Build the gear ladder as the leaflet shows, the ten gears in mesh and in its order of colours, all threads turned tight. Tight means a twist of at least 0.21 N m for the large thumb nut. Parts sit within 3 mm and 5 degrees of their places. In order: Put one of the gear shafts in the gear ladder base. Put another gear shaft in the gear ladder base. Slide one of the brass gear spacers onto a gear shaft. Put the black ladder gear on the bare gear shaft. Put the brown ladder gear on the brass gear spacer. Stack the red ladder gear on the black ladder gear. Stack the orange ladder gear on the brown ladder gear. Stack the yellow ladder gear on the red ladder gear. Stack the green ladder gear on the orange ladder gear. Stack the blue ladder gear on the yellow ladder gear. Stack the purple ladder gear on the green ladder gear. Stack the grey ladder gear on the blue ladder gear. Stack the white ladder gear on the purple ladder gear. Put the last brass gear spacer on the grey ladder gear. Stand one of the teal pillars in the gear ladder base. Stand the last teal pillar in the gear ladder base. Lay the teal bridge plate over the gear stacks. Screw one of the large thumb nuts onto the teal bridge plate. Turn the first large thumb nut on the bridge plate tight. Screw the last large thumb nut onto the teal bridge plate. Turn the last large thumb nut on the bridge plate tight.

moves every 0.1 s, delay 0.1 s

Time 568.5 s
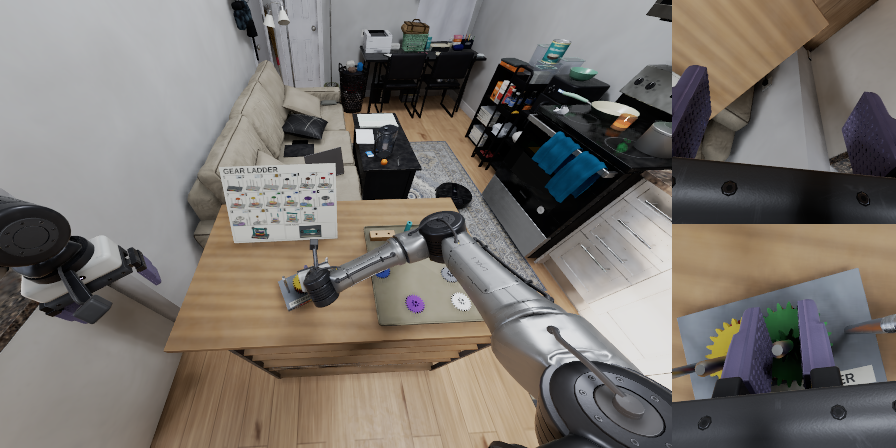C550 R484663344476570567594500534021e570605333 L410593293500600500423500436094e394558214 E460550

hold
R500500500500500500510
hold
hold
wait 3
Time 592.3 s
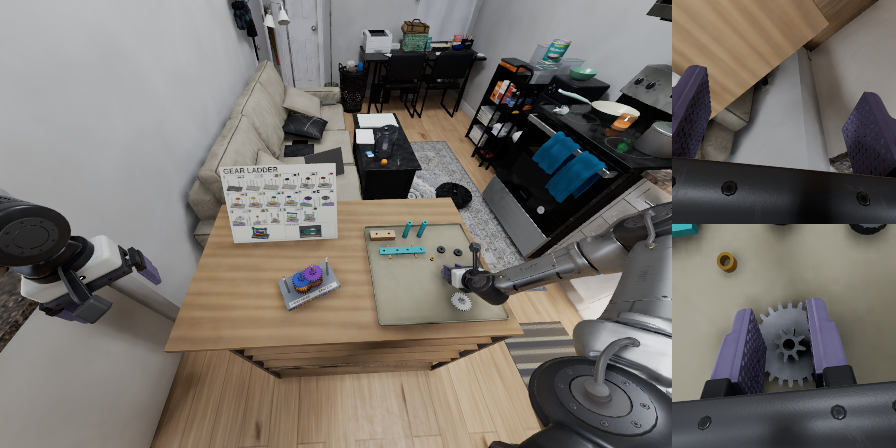C550 R608677350493571570600500509031e642570305 L410593293500600500423500436094e394558214 E460550

R500500500500500500469
hold
hold
hold
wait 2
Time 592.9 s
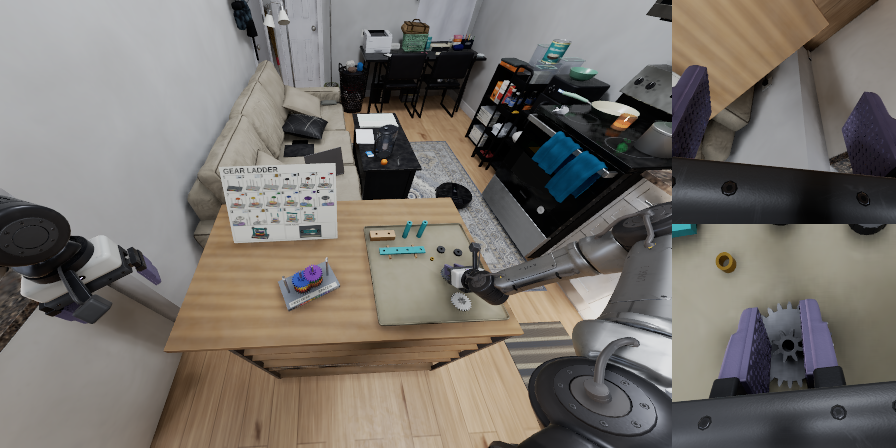C550 R608678350493571570600500509022e642570305 L410593293500600500423500436094e394558214 E460550

hold
hold
R500498500
R499492500
R495486499
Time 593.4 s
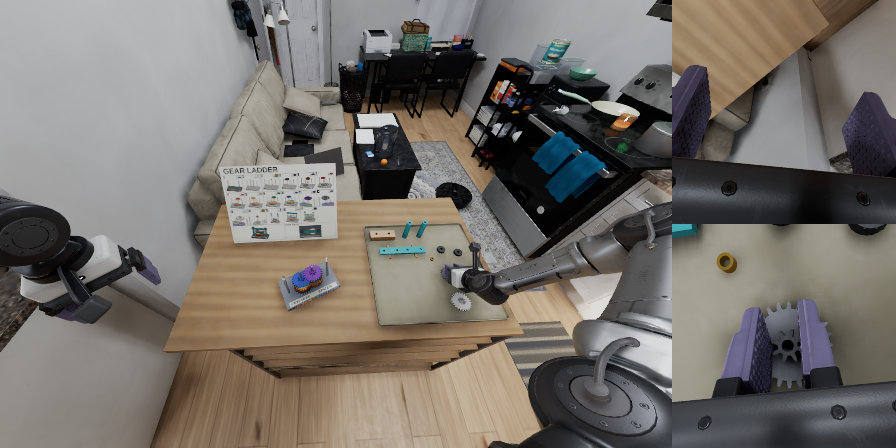C550 R608677350493571570600500509021e642570305 L410593293500600500423500436094e394558214 E460550

R480483496500499500500
R463483494500498500500
R452486492500497500500
R448488491500497500500
